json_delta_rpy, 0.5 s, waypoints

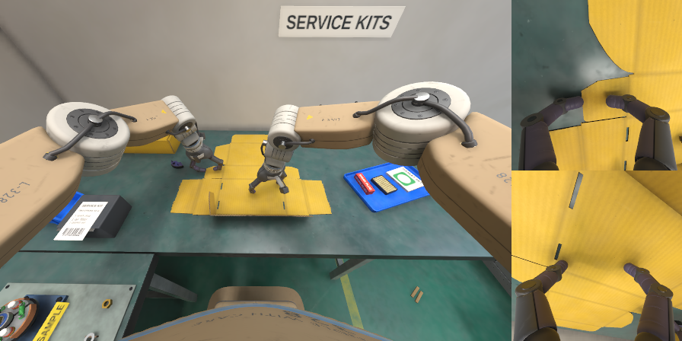R 479 -36 818, 20 10 -97, -41 91 0, 86, tips 0 -53 146, 0 50 145. L 568 185 803, 12 -17 -98, 0 -99 17, 30, tips 0 21 130, 0 -26 131. Base. Head 0 48. Camera 102 2 1327, 67 0 -75, 0 -100 0

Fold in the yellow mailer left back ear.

{"right": {"position": {"x": -3.1, "y": -2.0, "z": -12.2}, "rotation": {"roll": -0.6, "pitch": 0.5, "yaw": 0.3}, "grip": 0.69, "thumb": {"thumb_x": 0.0, "thumb_y": 0.9, "thumb_z": 0.1}, "index": {"index_x": 0.0, "index_y": 1.0, "index_z": 1.5}}, "left": {"position": {"x": -0.7, "y": -6.5, "z": 17.0}, "rotation": {"roll": -12.4, "pitch": -0.1, "yaw": -0.3}, "grip": 0.14, "index": {"index_x": 0.0, "index_y": 10.7, "index_z": -1.0}}, "base": {"forward": 0.0, "left": -0.1, "turn_left": 0.0}}
